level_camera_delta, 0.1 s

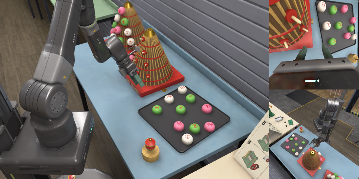R -27 781 969, 47 86 -18, 42 -40 -81, 53. Base. Camera 864, -4 65 76, 100 6 0

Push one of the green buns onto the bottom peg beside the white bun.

R533505454510529515500 B500500500
